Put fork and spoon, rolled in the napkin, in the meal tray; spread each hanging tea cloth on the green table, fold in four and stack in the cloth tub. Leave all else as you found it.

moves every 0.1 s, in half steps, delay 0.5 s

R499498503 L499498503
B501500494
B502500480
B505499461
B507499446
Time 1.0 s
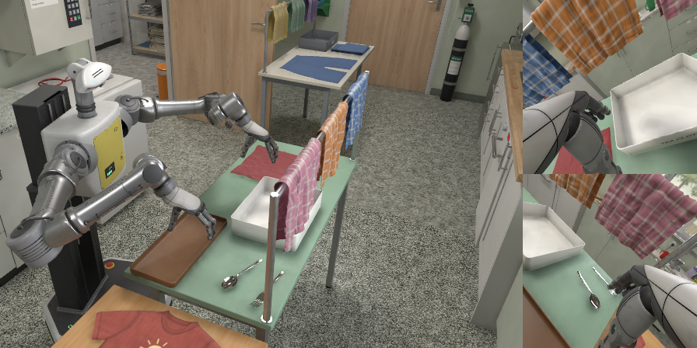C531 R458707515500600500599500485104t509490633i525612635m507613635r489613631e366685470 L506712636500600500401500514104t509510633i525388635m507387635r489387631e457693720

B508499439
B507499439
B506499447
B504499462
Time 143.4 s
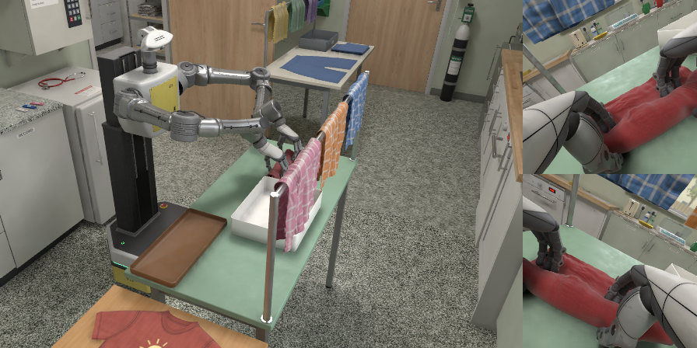C531 R529752682510598515592496460041t514520634i525577635m507578635r489579631e436678630 L542752715496598483408503539040t514479634i525424635m506422635r489422631e506696822

Rt501505500m500494499r500495500 Lt501495500i500505500m500506500r500505500
Rt501506500i500496500m500494499r500494500 Lt501495500i500505500m500506500r500505500
Rt500502499i500496500m500494499r500494500 Lt501495500i500505500m500506499r500505500
Ri500496500m500494499r500493499 Lt501495500i500505500m500506499r500505500
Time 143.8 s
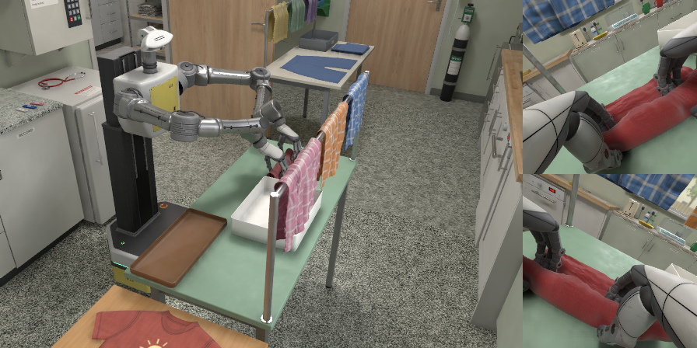C531 R529752682510598515592496460034t514523634i525573635m507573636r489574631e436678630 L542752715496598483408503539030t514475634i525429635m506428636r489429631e506696822

Ri500495500m500493499r500493499 Lt501494500i500505500m500506499r500506500
Rt501503500i500495500r500493499 Lt501494500i500506500m500505500r500506500
Rt501503500i500495500m500494499r500493499 Lt501493500i500506500m500505500r500506500
Ri500494500m499493499r500493499 Lt501492500i500507500m500506500r500506500
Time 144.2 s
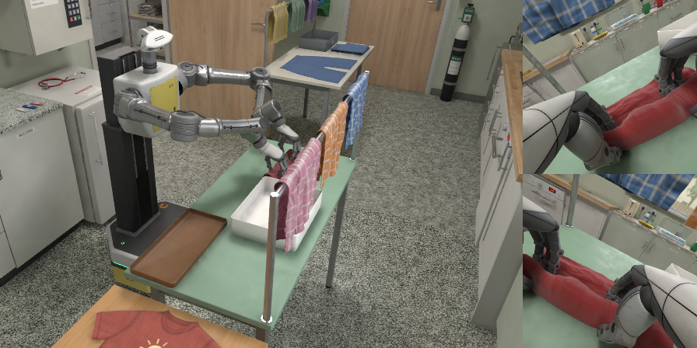C531 R529752682510598515592496460031t514523635i525569635m507570636r489570632e436678630 L542752715496598483408503539020t515470634i525434635m506434636r489435632e506696822

Ri500494500r500493499 Lt501492499i499507499m500506499r500506500
Ri500494500m500493500r500498499 Lt502491499i499508498m500507499
Ri500493499m500493499 Lt501495499m500507499
Ri500493499m500493499 Lt501490497m500503498r500502499
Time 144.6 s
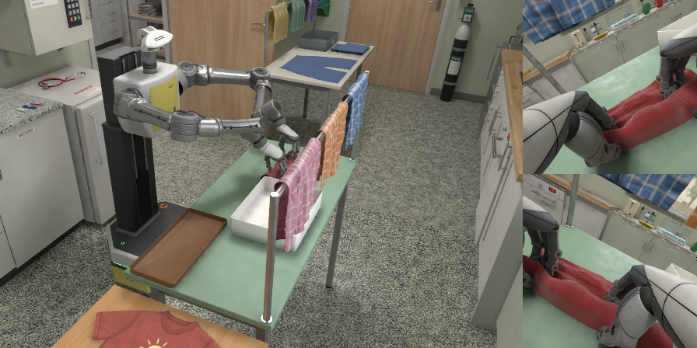C531 R529752682510598515592496460030t513519634i525564636m507566636r489565632e436678630 L542751715496598483408503539011t516467635i525439636m507439636r489441632e506696822

Ri499493499m500499499 Lt502484495i498508497m499504497
Rt501511499i499496499m500497499 Lt503478493i497510496m499505497
Rt502516498i498494498m500495498r500499500 Lt503478493
Rt502521496i498492496m499493497r500498499 Lt503478493
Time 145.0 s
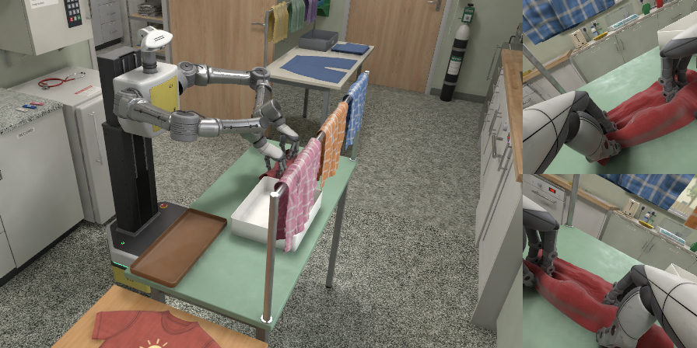C531 R529752682510598515592496460027t513517635i525559636m507561637r489562632e436677630 L542751714496598483408503539004t516464636i526444636m507444636r489447632e506696822

Rt502521496i498491496m499492497 Lt503478493
Rt502515498i498494498m499494498 Lt503478493
Rt501511498i499496499r499500500 Lt503478493
Rt501510498 Lt503479493
